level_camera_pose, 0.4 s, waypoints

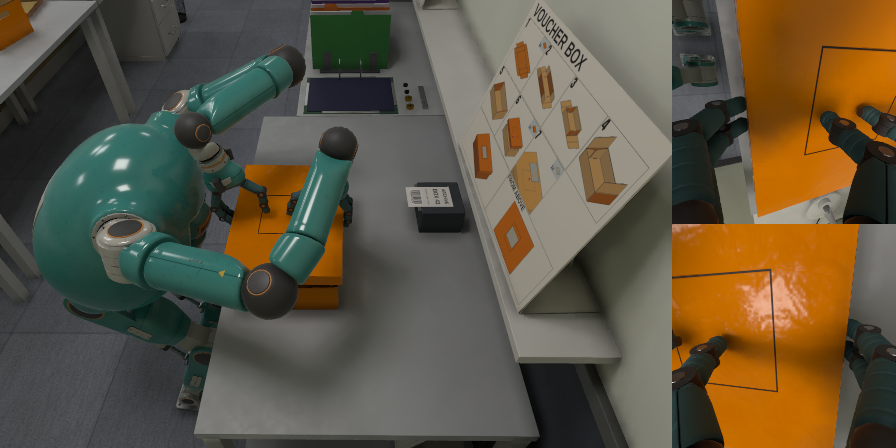R -47 732 742, -20 96 19, 98 20 0, 112, tips 0 -66 145, 12 63 147, -12 64 147. L -213 729 748, 31 95 0, 95 -30 -3, 70, tips 0 45 145, 12 -42 146, -12 -42 147. Base. Camera 871, -1 72 70, 100 1 0
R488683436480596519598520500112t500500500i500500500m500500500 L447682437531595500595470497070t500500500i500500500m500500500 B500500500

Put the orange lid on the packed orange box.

R487684434478596518598521504097i500491501m500488502 L447683434531595500595469500056i500509500m500508500
